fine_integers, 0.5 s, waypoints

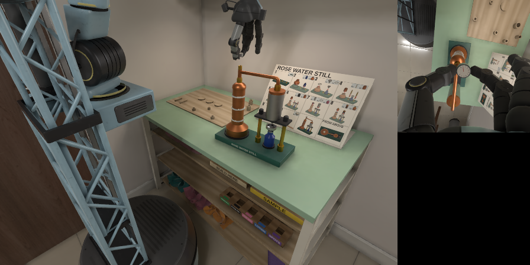R 507 -244 1134, 2 18 -98, 100 6 3, 25, tips 0 -26 175, 30 94 176, 0 23 177, -30 94 176. Base. Camera -203 -708 1285, 60 61 -52, 69 -73 -5
50674,-24370,113377,-20659,-22087,-2259,2481,0,-2560,17528,3034,9410,17588,0,2251,17739,-3034,9409,17593,0,0,0

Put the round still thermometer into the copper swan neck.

49327,-27299,113960,-20637,-22063,-2175,1012,0,-1918,17315,3034,9416,17582,0,1217,17398,-3034,9415,17586,2,-10,0
